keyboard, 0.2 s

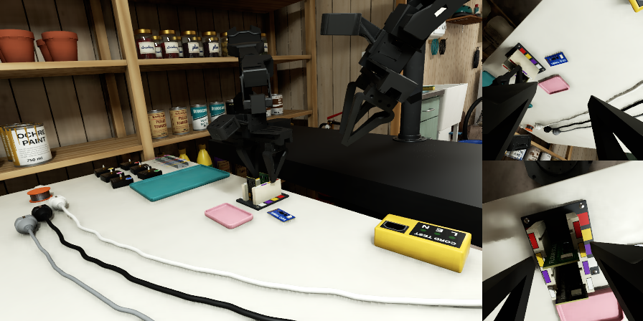R 29 195 586, 1 100 1, 63 0 -78, 50. L 150 85 430, -49 83 25, -24 15 -96, 46. Camera 248, -2 26 97, 100 9 0

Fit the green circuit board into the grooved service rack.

R> d1 f1
